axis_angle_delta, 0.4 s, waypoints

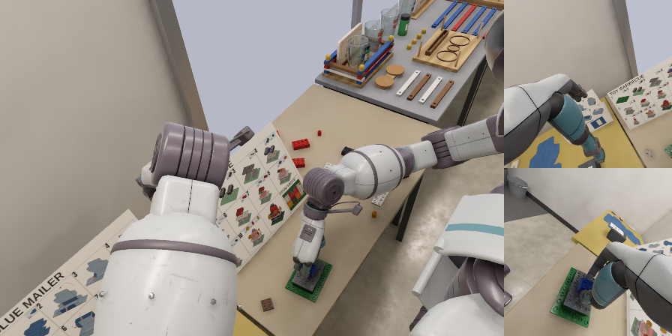R 400 107 63, 0 5 -100, -12 99 5, 13, tips 21 34 153, 23 80 155, 9 55 79. L 520 328 506, 0 0 -100, -100 0 0, 119, tips 22 14 152, 30 -130 154, 6 -130 154. Base. Camera 110 517 1052, 50 -46 -74, -76 -64 -12

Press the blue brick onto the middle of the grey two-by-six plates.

right position: 0.0 0.0 -0.4; gripper: 0.0; thumb: 0.2 1.8 -0.5; index: 0.3 -1.7 -0.5; middle: 0.0 -0.1 0.1
left position: 0.0 0.0 0.0
base: 0.0 0.0 0.0
